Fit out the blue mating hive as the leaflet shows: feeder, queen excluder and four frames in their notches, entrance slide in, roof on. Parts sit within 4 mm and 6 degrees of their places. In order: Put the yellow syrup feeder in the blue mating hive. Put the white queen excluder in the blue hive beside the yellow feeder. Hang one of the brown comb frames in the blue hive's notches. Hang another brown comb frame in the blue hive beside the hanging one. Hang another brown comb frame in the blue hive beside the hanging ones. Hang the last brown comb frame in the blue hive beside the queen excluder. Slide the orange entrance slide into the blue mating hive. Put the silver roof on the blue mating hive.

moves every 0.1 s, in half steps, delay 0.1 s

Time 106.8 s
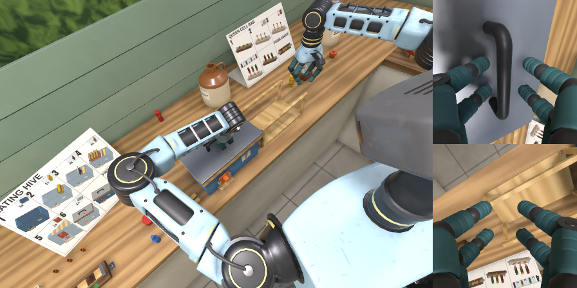C554 R562638414500600500402500481027t519478631i519521631m481521631r481478632e620586363 L476663372469588536443453567039t519529631i519474631m481475631r481527632e441597299

L512472485i500492500m500491500
L518442472t500501500m500493500e500472488
L524412460i500498500m500498500e500458481
L529388445e499448472
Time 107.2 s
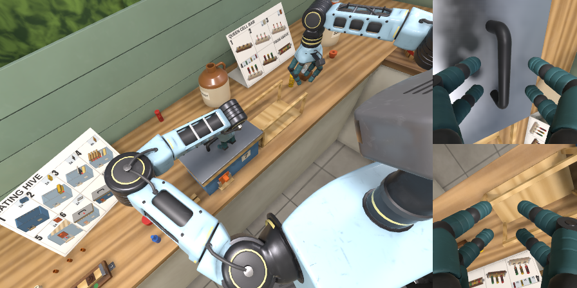C554 R562638414500600500402500481027t519478631i519521631m481521631r481478632e620586363 L478658370469588536443453567051t519533631i519466631m481465631r481533631e441596298

L528374437i500501500m500502500
L526372433
L522378435m500501500
L518400448
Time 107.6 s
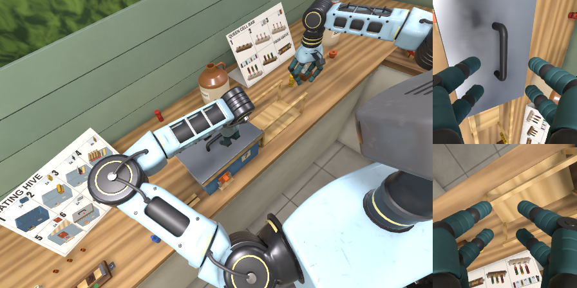C554 R562638414500600500402500481027t519478631i519521631m481521631r481478632e620586363 L482639361469588536443452567050t519533631i519466631m481467631r481533631e440588293

L514426460
L510456475
hold
hold
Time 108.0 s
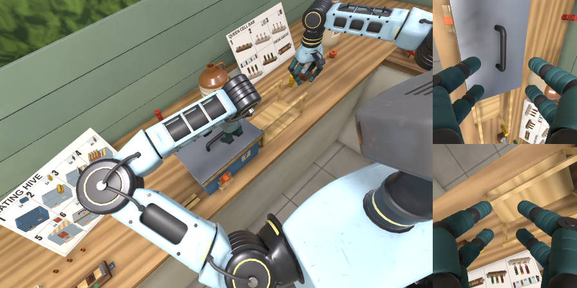C554 R562638414500600500402500481027t519478631i519521631m481521631r481478632e620586363 L484628355469588536443453567050t519533631i519466631m481467631r481533631e440583289

hold
hold
hold
L501498497
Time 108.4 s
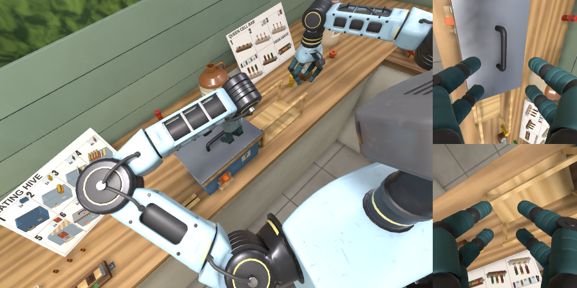C554 R562638414500600500402500481027t519478631i519521631m481521631r481478632e620586363 L484627355469588535443453567050t519533631i519466631m481467631r481533631e441582289

hold
hold
hold
hold
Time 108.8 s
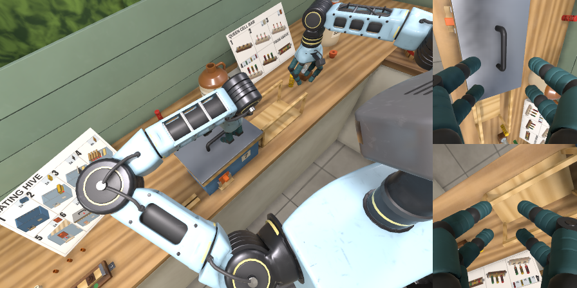C554 R562638414500600500402500481027t519478631i519521631m481521631r481478632e620586363 L484627355469588535443453567050t519533631i519466631m481467631r481533631e441582289

done
